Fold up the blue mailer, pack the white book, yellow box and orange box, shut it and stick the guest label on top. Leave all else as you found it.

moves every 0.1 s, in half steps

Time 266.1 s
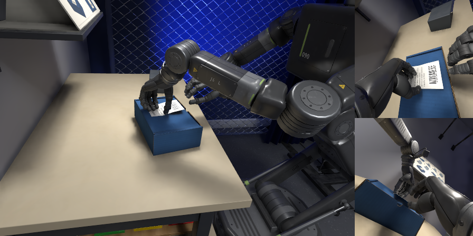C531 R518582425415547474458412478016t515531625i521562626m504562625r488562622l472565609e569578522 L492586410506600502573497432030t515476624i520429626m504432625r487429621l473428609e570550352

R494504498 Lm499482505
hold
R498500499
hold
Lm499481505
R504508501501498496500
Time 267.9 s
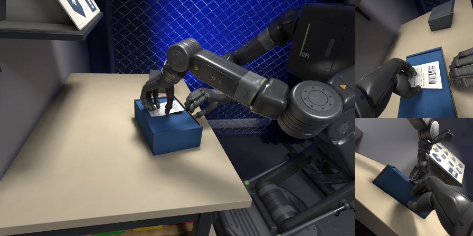C531 R521597423432569477439428467016t515531625i521562626m504562625r488562622l472565609e569578522 L494586411507600501575496433033t515476624i521431625m503426627r487429621l473428609e571550351

L543518520501502496500m501487502
L545518521m502491502
L546520519m502496502
L546520519m503498501
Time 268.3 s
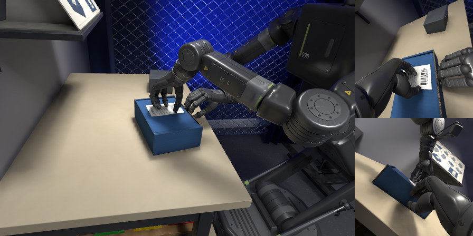C531 R520597423432569477439428467016t515531625i521562626m504562625r488562622l472565609e569578522 L501586414505600503575498433038t515476624i521431625m502416628r487429621l473428609e574553347

L548520521m503501501
L547520518m503504501
Rm499501501 L547518518m503507501
L532512508m502509500
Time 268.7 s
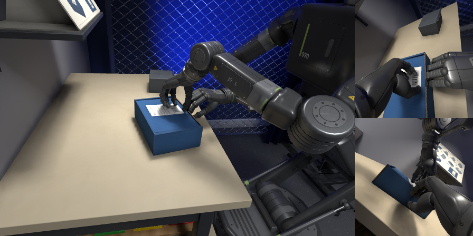C531 R520597423432569477439428467016t515531625i521562626m504562625r488562622l472565609e569578522 L509586418505600503574498433038t515476624i521431625m504416628r487429621l473428609e576556345

Rm499502501 L505500494m502512500
L477490474m501514499
Rm500501500 L453486457m500516498
L439488448m499508497
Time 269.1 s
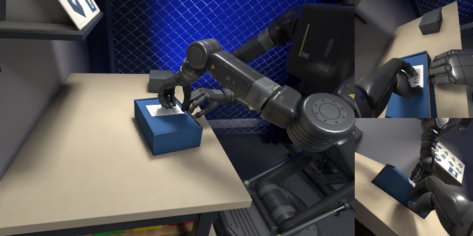C531 R520597424432569477439428467016t515531625i521562626m503562626r488562622l472565609e569578522 L505585413508600502574495433031t515476624i521431625m505429627r487429621l473428609e575554346

L436496448m499502498
Rm501501500 L446508456m499498499
L462518467
Rm501502500 L479518481
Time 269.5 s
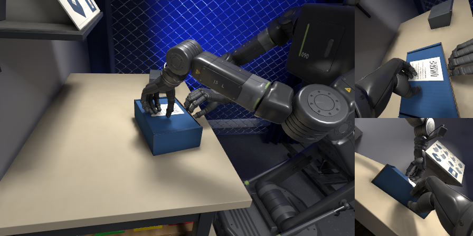C531 R520597424432569477439428467016t515531625i521562626m504562625r488562622l472565609e569578522 L494586404509600502574495433029t515476624i521431625m504432625r487429621l473428609e572551348

hold
Rm499500500 L508508499m499496501
Rm500499500 L526510506i499499500m499496502e511506483
L543510514m499495502e516510477
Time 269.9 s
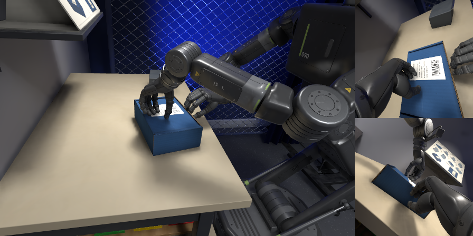C531 R520597423432569477439428467016t515531625i521562626m504563625r488562622l472565609e569578522 L494587404508600502574496433030t515476624i521431625m504432624r487429621l473428609e573551347

L549510519
L551510520
L551510520
L551510520m501497503
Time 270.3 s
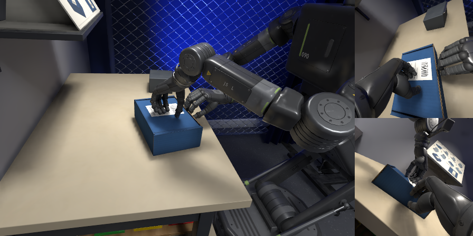C531 R520598423432569477439428467016t515531625i521562626m505562625r488562622l472565609e569578522 L503587408507600502574496433030t515476624i521430625m503431624r487429621l473428609e576553343

L549510519m501497503
Rm499500500 L550510517
L552512519
L537506517m501497502
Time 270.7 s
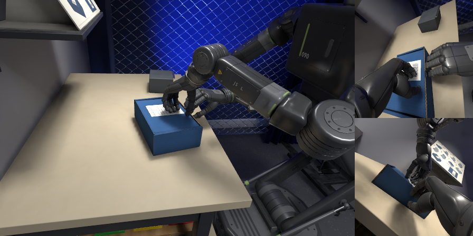C531 R520597423432569477439428467016t515531625i521562626m504562625r488562622l472565609e569578522 L511587411507600502574496433031t515476624i521430625m504430625r487429621l473428609e579556341

L511494509
L481486505m501497502
L455484505
L438486509m500501499
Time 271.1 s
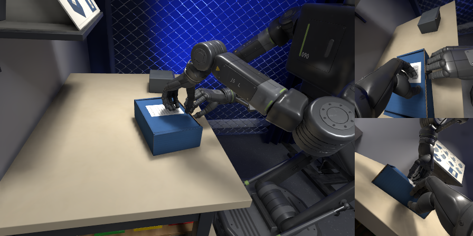C531 R520597423432569477439428467016t515531625i521562626m504562625r488562622l472565609e569578522 L506585413509600502574495433032t515476624i521430625m505428627r487429621l473428609e575553346

L424490511m499503498
Rm501501500 L423496512
L430504510
L448512507
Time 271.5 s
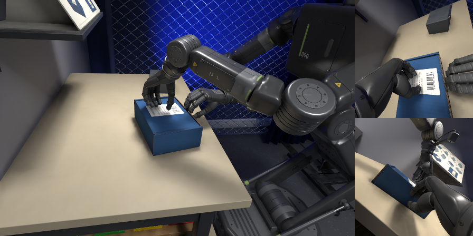C531 R520597424432569477439428467016t515531625i521562626m504562625r488562622l472565609e569578522 L493585415509600502574494433031t515476624i521430625m504430625r487429621l473428609e569549355

L466516504
L482516501
L494510498m500498501
L510510500m500496502
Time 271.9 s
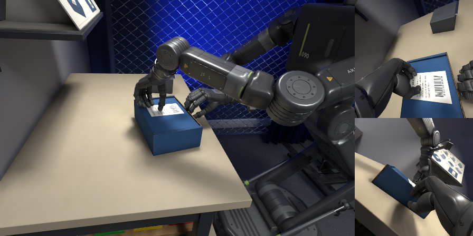C531 R521597424431569477439428467016t515531625i521562626m505563625r488562622l472565609e569578522 L488587416508600502574495432028t515476624i521432625m504434624r487429621l473428609e567548360

L528510507m500495502
L543510514i501499501m500495502e513514474
L549510516m500495503
Rm499500501 L550510517m500495503
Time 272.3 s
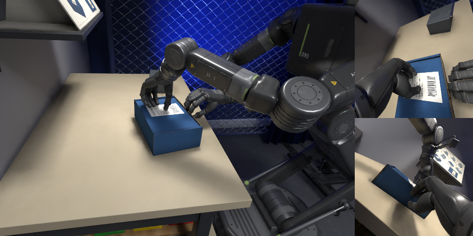C531 R520598423432569477439428467016t515531625i521562626m505562625r488562622l472565609e569578522 L493587418507600502574496433030t515476624i521430626m504431624r487429621l473428609e569550356

L550512517
L552512519m501496502
L550512517
Rm500500499 L543512514
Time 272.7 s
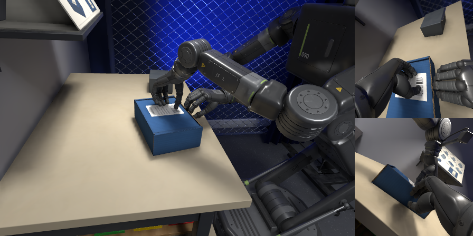C531 R520598423432569477439428467016t515531625i521562626m504562626r488562622l472565609e569578522 L502587422507600502574496433031t515476624i521430626m504430625r487429621l473428609e572553352

hold
L514512501
Lm500498502
hold
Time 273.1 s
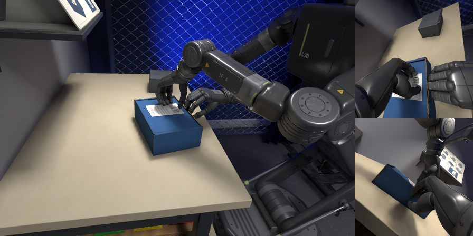C531 R520597423432569477439428467016t515531625i521562626m504562625r488562622l472565609e569578522 L504587423507600502574496433031t515476624i521430626m504429625r487429621l473428609e572554351

hold
Lm500498503
R503498500
R504496501 Lm501499503
hold
R503498500
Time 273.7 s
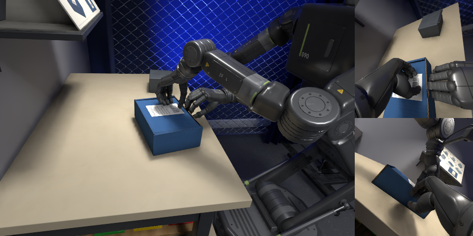C531 R521597424432569477439428467016t515531625i521562626m504562625r488562622l472565609e569578522 L504587423507600502574497433031t515476624i521430626m504430626r487429621l473428609e572554352

hold
Lm500498501
L511514499
R500498500500502500500 L526514506
R498498499 L538514510
L534514509
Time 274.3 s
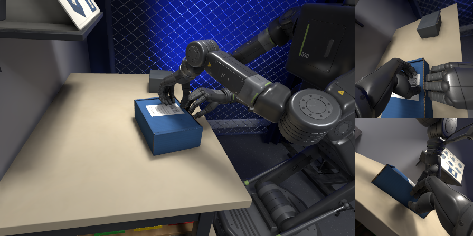C531 R521597423431569477438428468016t515531625i521562626m504562625r488562622l472565609e569579522 L507587424507600502574497433031t515476624i521430626m504430625r487429621l473428609e573555351

hold
hold
hold
R509488528500498500500t500495500i500505500m500505501r500505500l501505500 L507486498t500505500i500495499m500492501r500495500l500495500
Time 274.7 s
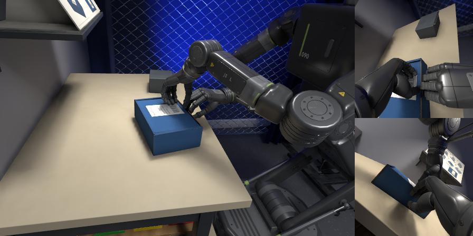C531 R521597424431569477438428467016t515531625i521562626m504562625r488562622l472565609e569578524 L508587425507600502574496433031t515476624i521430626m504430625r487429621l473427609e573555350

R514476555498496499500t500489500i500510500m500511501r500510500l501510500 L509462492t500511500i500490499m501486501r500490500l500491500
R510466577497492497500t500484500i500515500m500514501r500516500l500513500e514450588 L512444479t500512500i499489500m500485500r500489500l500489500
R499460584497490497500t500484500i500515500m500515500r500512500l500515500e515432599 L520444462t500508500m500493499
R488454588495486496500r500511500e521418604 L527452437m500499499
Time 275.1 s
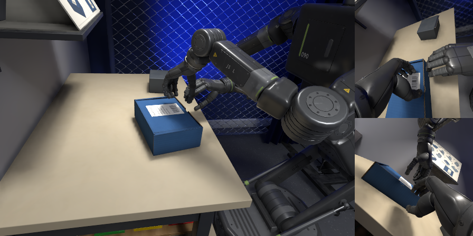C531 R522591437434570473439429466044t515517625i521576626m504576626r488577622l472579609e572570538 L510578421508600502574495433054t515487624i521419626m504416626r487419621l472417609e573551347

R481450587495486493500e531408602 L537460419i500499500m500503499
R475448588496484492500e539400595 L540466406
R474448580495486493500e542406578 L543466406
R483466553497492495500 L544468404
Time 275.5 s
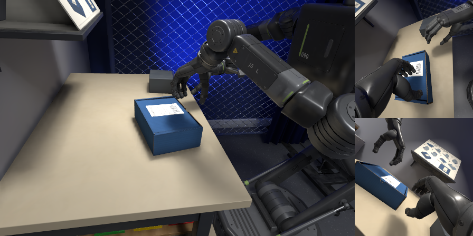C531 R516580457441572463439431461055t515511625i521581626m504581626r488582622l473584609e581548559 L519570401508600502574495433055t515488624i521418626m504418625r487418621l473416609e585548329

L544466404
L542470403
R503500497502500501500 L539470411e556476443
L525480443
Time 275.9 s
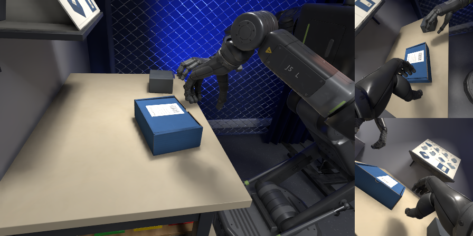C531 R516580457442572463439431461055t515511625i521581626m504581626r488582622l473584609e581547559 L526564384508600502574495433055t515488624i521418626m504418625r487418621l473416609e594545320

L510490478
hold
R499498502
R500498500
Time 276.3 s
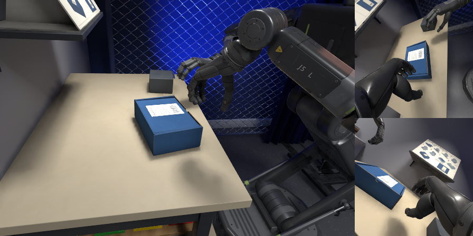C531 R516580457442572463439431461055t515511625i521581626m504581626r488582622l473584609e581547559 L528563381509600502574495433055t515488624i521418626m504418625r487418621l473416609e596544318

hold
L503498500
hold
hold
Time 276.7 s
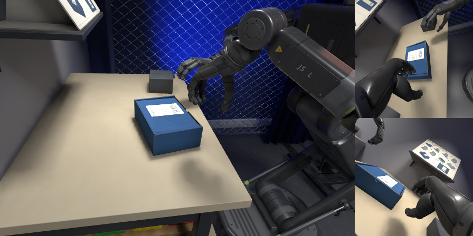C531 R516580457442572463439431461055t515511625i521581626m504581626r488582622l473584609e581547559 L528563381509600502574495433055t515488624i521418626m504418625r487418621l473416609e596544318

hold
hold
hold
hold
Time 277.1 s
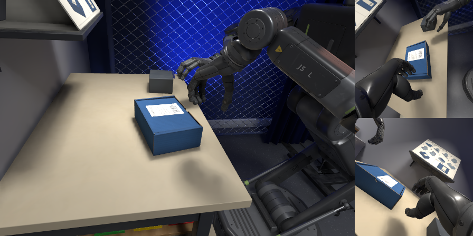C531 R516580457442572463439431461055t515511625i521581626m504581626r488582622l473584609e581547559 L528563381509600502574495433055t515488624i521418626m504418625r487418621l473416609e596544318

done
